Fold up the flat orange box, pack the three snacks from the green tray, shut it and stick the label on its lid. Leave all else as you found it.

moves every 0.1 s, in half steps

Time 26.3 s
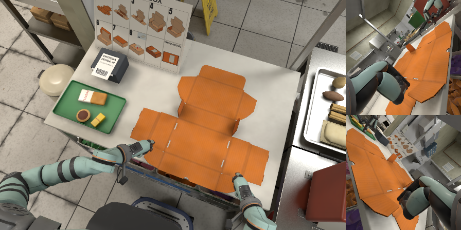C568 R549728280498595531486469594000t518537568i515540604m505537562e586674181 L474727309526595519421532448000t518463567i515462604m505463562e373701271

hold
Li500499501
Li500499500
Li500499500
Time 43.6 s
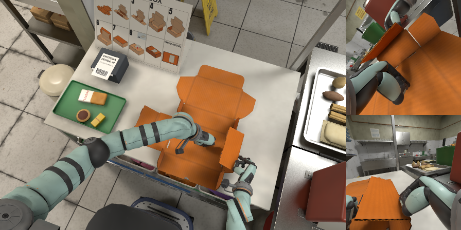C568 R553727301472561574588485545000t521540566i514544606m505537562e534714186 L526742316500600501400500508000t518463568i515463603m505463562e436688297

R469518523t496493503i501492497e481504512 Li497484504
R488520515t495495503 Li497483504
Rt497497501i500503501
Rt498498501i499505502 Li497481504
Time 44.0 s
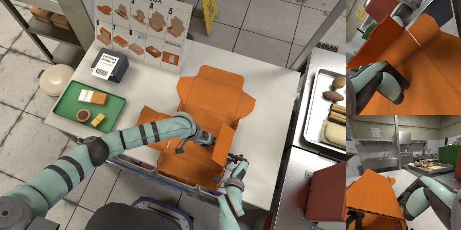C568 R549730304473561574588485545000t517535569i515536603m505537562e532715188 L526742316501600500400501508000t518463567i515463603m505463562e436688296

Ri499505502 Li497480504
Rt500499500 Li497479504
R501500502
R504502503 Li497479504
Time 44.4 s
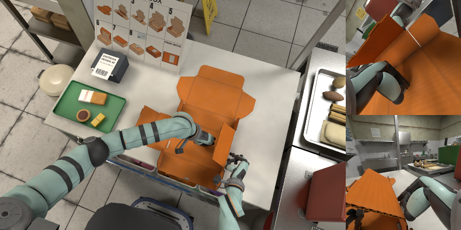C568 R549730304473561574588485545000t516535569i514540605m505537562e532715188 L526741316500600500400500508000t518463567i515463604m505463562e435688296

Rt501500499 Li497479504
R504500503 Li497478504
hold
Rt501501499 Li496477504
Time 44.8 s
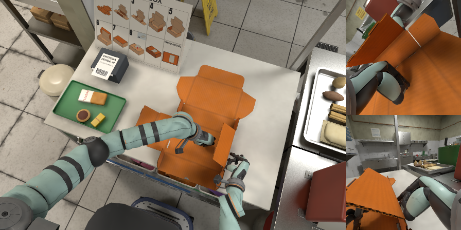C568 R549730304473561574588485545000t517535568i514540605m505537562e532715188 L526741316500600500400500508000t518463567i515463604m505463562e436688297

R509502500
R531506491 Li496476504
R554510483t501501499
R566512479 Li496475504
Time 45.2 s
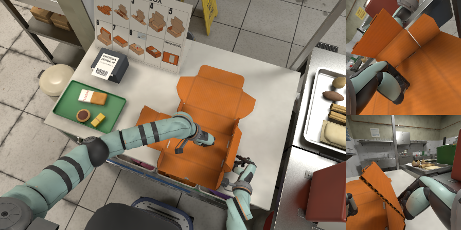C568 R557731301473561574588485545000t518537568i514540605m505537562e537713186 L526741316501600500400500508000t518463567i515462604m505463562e436688297

R568508476
R565502468t500501500 Li496474504
R554494456
R533480438e532468436 Li496473504
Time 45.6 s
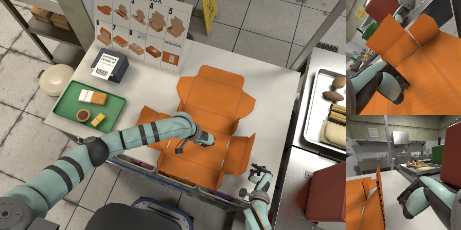C568 R569731292473561574588485545000t518537567i514541605m505537562e547709179 L526741316500600500400500508000t518463567i515462604m505463562e435688297

R513466426
R504458421 Li496472504
R497452425
R488444434 Li496472504
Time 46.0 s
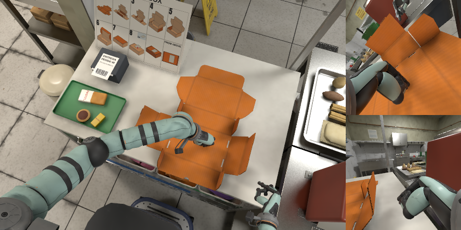C568 R569721275473561574588485544000t518538567i514541605m505537562e549700161 L526741316500600500400500508000t518463567i515461604m505463562e435688297

R485446449 Li496472504
R492468475 Li496471504
hold
R502500504 Li495470503
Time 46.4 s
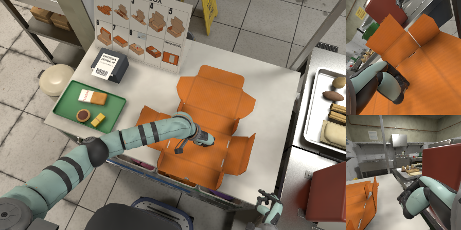C568 R567715269473561574588485544000t518538567i514541605m505537562e548696154 L526741316500600501400500508000t518463567i515460604m505463562e435688297

Li495469503
hold
hold
R505500504 Li496473502
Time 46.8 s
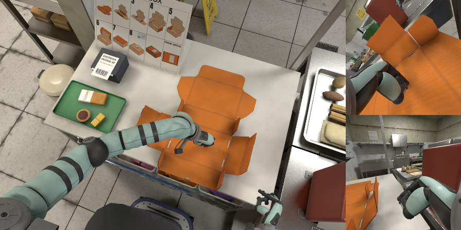C568 R567715269473561574588485545000t518538567i514541605m505537562e548696154 L525741316501600501400501508000t518463567i514457606m505463562e435688297

R507502505 Li496474502
hold
R505500504 Li496475502
hold
Li496476502
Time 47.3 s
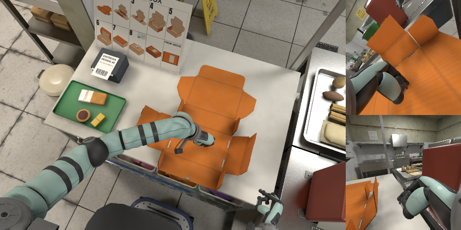C568 R567715270473561574588485545000t518538567i514541605m505537562e548696154 L526741316501600500400501508000t518463567i514457605m505463562e435688297

R501502506497498499500 Li497478502
R494506514493490495500e515502512 Li497479502
R482512530486478490500e528506528
R467518544477464482500e542508546 Li497480502
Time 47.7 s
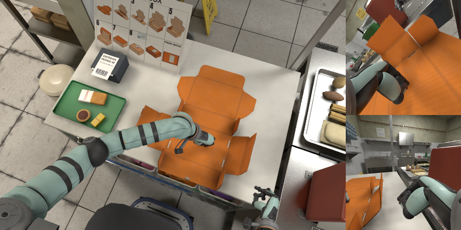C568 R564718273469568566581483556000t518538567i514541605m505537562e551697157 L526741316501600501400501508000t518463567i514457605m505463562e435688297

R454520551471448475500e555504562 Li497481502
R440520549467432467500e567500576 Li497482502
R432514542465414459500e575492587 Li497482502
R433506531469398453500e577480595 Li497482502
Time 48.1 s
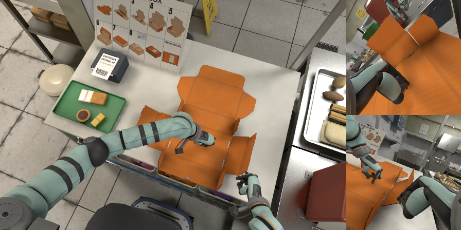C568 R550722282466590527534485593000t518538567i514541605m505537562e564697173 L526741316501600500400501508000t518463567i514459605m505463562e435688297

R439494516475386452500e576468598
R452484503483382455500e571458596
R466474495490382460500e562452589 Li497482502
R479468491496390466500e551450580
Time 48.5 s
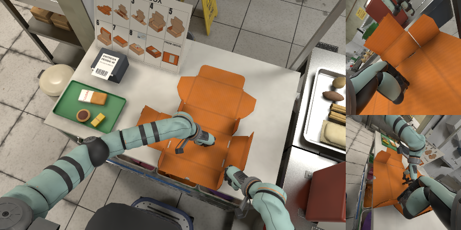C568 R541719281491600497447497585000t518538567i514541605m505537562e578690193 L526741316501600500400501508000t518463567i514459605m505463562e435688297

R490466489500404475500e540452565
R498468492502424483500
R502476495502446490500
R501486497500470496500
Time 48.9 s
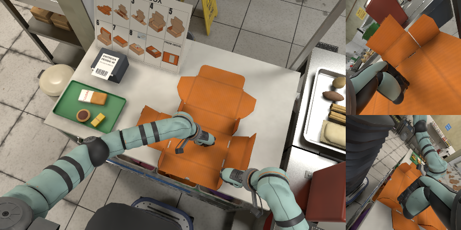C568 R540713279505600498413505549000t518538567i514541605m505537562e585681204 L526741316501600500400501508000t518463567i514459605m505463562e435688297

Li497483503
hold
hold
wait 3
R498496501
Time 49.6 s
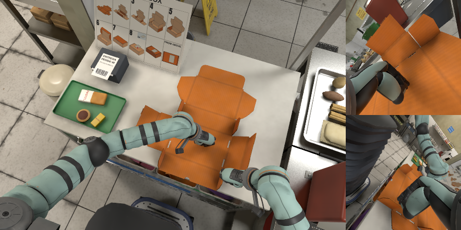C568 R540713278505600498412505547000t518538567i514541605m505537562e585680205 L526741316501600500400501508000t518463567i514460605m505463562e435688297

hold
R501498502500498500500
hold
hold
Rt499500503i500504501m500500501
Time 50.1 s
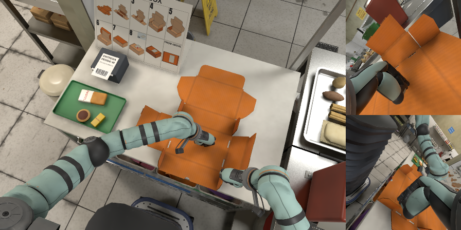C568 R540713278505600498412505546000t518538568i514541605m505537562e586680205 L526741316501600500400501508000t518463567i514460605m505463562e435688297

Rt498496519i499518503m500502513 Li497483503
Rt497479534i500531503m499515532
Rt496459532i502541499m498541539
Rt497457517i504531498m499549528
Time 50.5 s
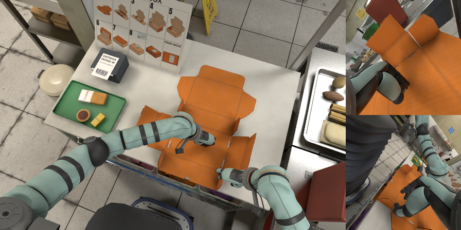C568 R540713278505600498412505546044t514511604i515573608m503561601e586680205 L526741316501600500400501508000t518463567i514459605m505463562e435688297

Rt498472504i503522496m500534511
Rt499486498m500519501
Ri501506498
Li497484503
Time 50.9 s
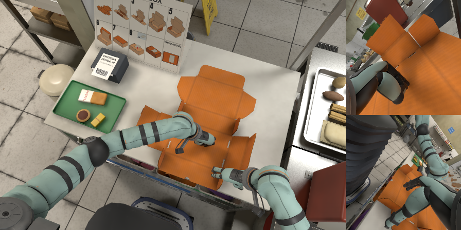C568 R540713278505600498412505546081t513490603i518588605m503589606e586680205 L526741316501600500400501508000t518463567i514459605m505463562e435688297

hold
R499504503502498499500t500508501i500496501m500497500
R494518510510492493500t500514501i500491500m500491499
R492530515516486487500t500515501i500490500m500489500
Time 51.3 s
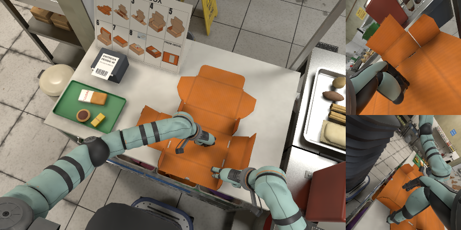C568 R539716280508600503410506543069t513500605i518580606m503583605e584682205 L526741316501600500400501508000t518463567i514460605m505463562e435688297

R494536514514486488500t500512500i500492499m500488500
R494538510510490493500t500512500i500491499m500488500
R497540506t500506500i500489500m500488500
R501542502t500506500i500490500m500489500
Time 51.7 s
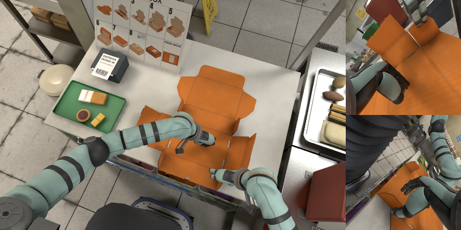C568 R539725282513599509408508538044t513511605i518568605m503569605e580688204 L526741316501600500400501508000t518463567i514460605m505463562e435688297

R500544500t500504500i500495500m500495500e477526487
R500538500i500497500m500496500e479524491
R501520502t500505499i500495499
Rt500499500i500499500m500499500
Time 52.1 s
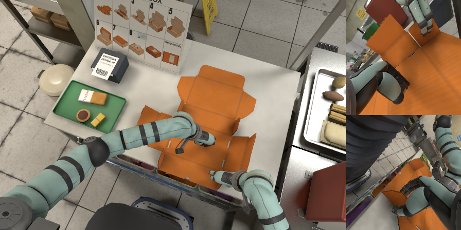C568 R539731282513599509408508538034t513516604i517562605m503563605e577692203 L526741316501600500400501508000t518463567i514460605m505463562e435688297

Rt500499500
Rt500499500
Rt500504500i500497500m500496500
Rt500505500i500495500m500495500 Li498484503
Rm500495500
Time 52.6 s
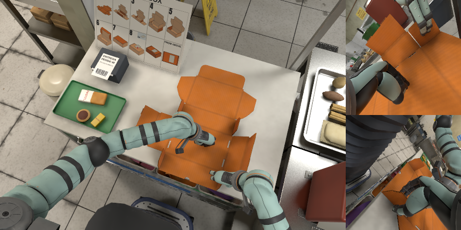C568 R539731282513599510408508538030t513518604i517560605m503561605e577692203 L526741316501600500400501508000t518463567i514460605m505463562e435688297

Rt500504500i500495500m500495500
Rt500504500i500495500m500495500
Rt500504500i500495500m500495500
Rt500504500i500495500m500495500 Li497484503
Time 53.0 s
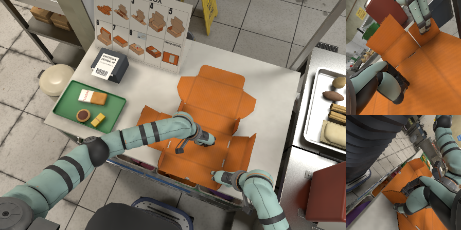C568 R539731282513599510408508538020t513522604i517555605m503555605e577692203 L526741316501600500400501508000t518463567i515460605m505463562e435688297

Rt500504500i500495500m500495500
Rt500504500i500495500m500495500
Rt500504500i500495500m500495500
Rt500504500i500495500m500494500
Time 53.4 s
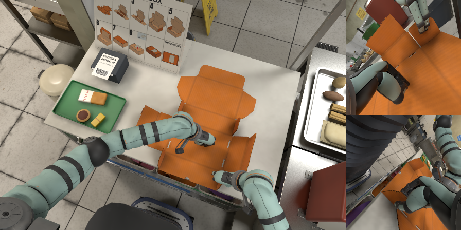C568 R539731282513599510408508538008t513527604i517548605m503548606e577692203 L526741316501600500400501508000t518463567i514460605m505463562e435688297

Rt500505500i500495500m500494500 Li497484503
Rt500505500i500494500m500495500
Rt500505500
Rt500504499i500497499m500498499
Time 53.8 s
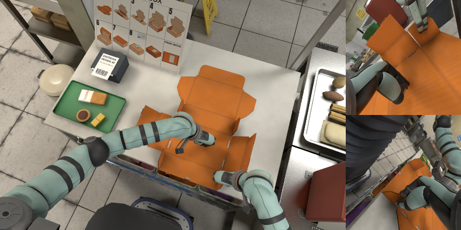C568 R539731282513599510408508538001t513530605i518543606m503544606e577692203 L526741316501600500400501508000t518463567i514460605m505463562e435688297

Rt501509496i500495497m500496497
Rt501515494i499492496m500495497
Ri499492496m501495497
R500498500i499491496m501494497
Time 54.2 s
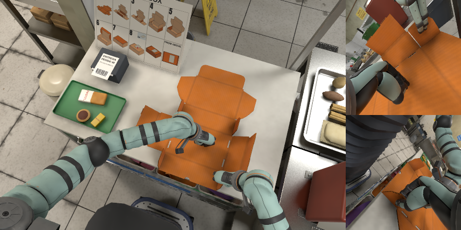C568 R539731282513599510408508538000t513532604i517543605m504543605e577692203 L526741316501600500400501508000t518463567i514460605m505463562e435688297

hold
Rt502514495
Ri499492497
hold
R503496505499500498500
R505488518495502494500
R508484532491502491500 Li497485503
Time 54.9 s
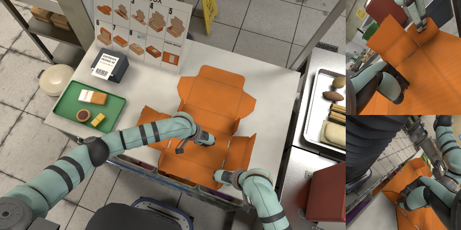C568 R539730283515599508408511538000t513532604i517543605m504543605e577691205 L526741316501600500400501508000t518463567i514460605m505463562e435688297

R511484539488502490500
R512488541487502489500
R513494543488502490500
R514498544489500492500 Li498488502
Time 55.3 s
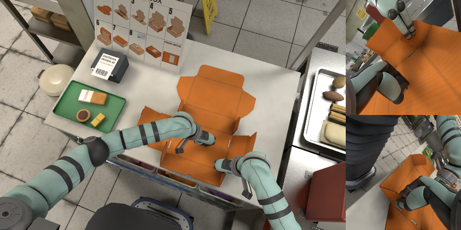C568 R541728290522598498410521538000t515531604i517542605m504543606e579687218 L526741317501600501400501508000t518463567i514458605m505463562e435688297

R515506542491500496500
R514512540494500501500t499515495 Li498489502
R516516539494500501500
R516522535494500501500
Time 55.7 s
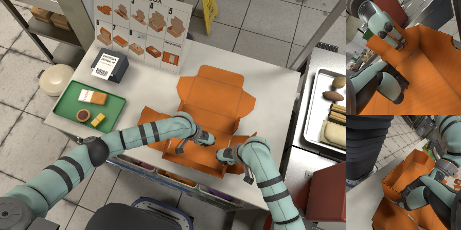C568 R544730297523597493410524536000t514531605i517542605m504543605e576685227 L526741317501600501400501508000t518463567i514458605m505463562e435688297

R514528531496500502500 Li498489502
R511526526496500502500
R507516514 Li498489502
R503506505
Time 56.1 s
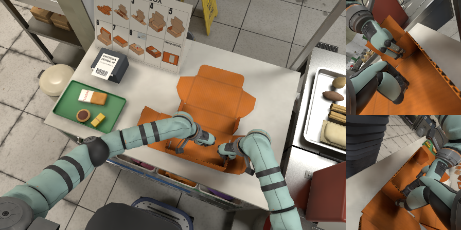C568 R546735303521597488409524535000t514531605i517542605m504543605e573686232 L526741317501600500400501508000t518463567i514458605m505463562e435688297

Li498489502
hold
R501498502500500500500 Li498490502
hold
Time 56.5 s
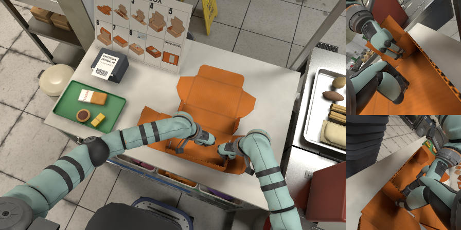C568 R546735303521597488409524535000t514531605i517542605m504543605e573686232 L526741317501600500400501508000t518463567i514458605m505463562e435688297

hold
Rt499515494i500493497
Rt499512496i500495498m500496498
Rt500504498i500498499m500499499
Rt500499500i499500500m500501500
R504500503t500499500i500501500m500501500
Rt500499500i500502500m500502500 Li498490502
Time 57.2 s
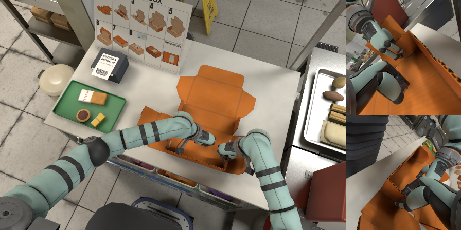C568 R546735303521597489409524535002t514529605i518543605m504544605e573686232 L526741317501600500400501508000t518463567i514459605m505463562e436688297

R500500500t500498500i500503500m500503500
Rt499495500i500508500m500508500
Rt499490500i499513500m500513500
Rt499487499i500517500m500515500
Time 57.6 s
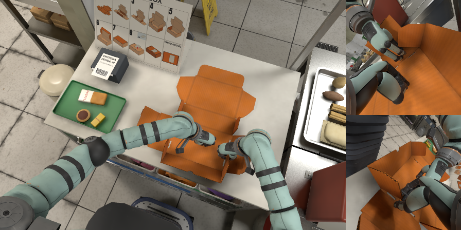C568 R546735303521597489409524535014t514524605i518550605m504551605e573686232 L527741317501600500400501508000t518463567i514459605m505463562e435688297

Rt499491499m500512500
hold
hold
hold
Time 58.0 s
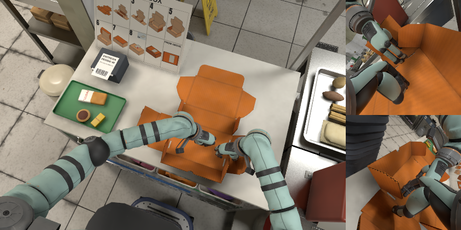C568 R546735303521597489409524535035t513515604i518563605m504563605e573686232 L527741317501600500400501508000t518463567i514459605m505463562e435688297

hold
R500494500
R500472500
R500450500
R500438500
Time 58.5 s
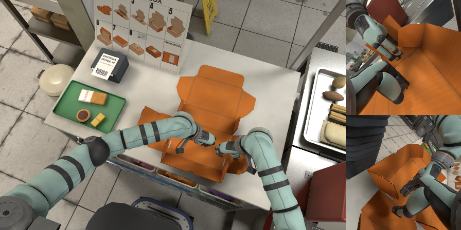C568 R546729303521597489409524535036t513515604i518563605m504563605e575683232 L527741317501600500400501508000t518463567i514459605m505463562e435688297

R501436502500500500500 Li499490502
R503444514504500498500
R509456527508500498500
R518474552517500498500
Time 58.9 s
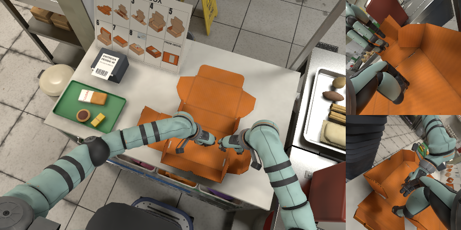C568 R547718306522597492410524536036t513515604i518563605m504563605e578677235 L527741317501600500400501508000t518463567i514459605m505463562e435688297

R525490575525500496500
R530498584529500494500
R531498585530500493500
R531500585532500492500
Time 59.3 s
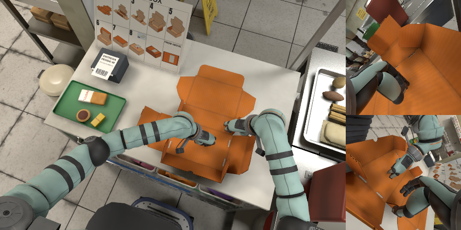C568 R554716324525596511410519540036t513515604i518563605m504563605e573678242 L527741317501600500400501508000t518463567i514459605m505463562e435688297

R527500578529498491500
R516500548520500494500
R507498517 Li498490502
hold
